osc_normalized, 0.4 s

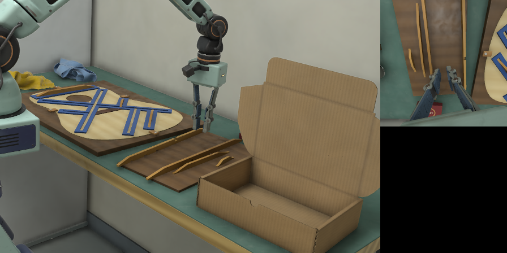R 600 -78 85, 0 1 -100, -42 91 1, 19. Base. Camera -408 -1232 633, 60 72 -34, 78 -62 8

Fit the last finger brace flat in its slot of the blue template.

[0.006, -0.532, -0.044, -0.002, -0.001, -0.171, 0.72, 0.000, 0.000, 0.000]
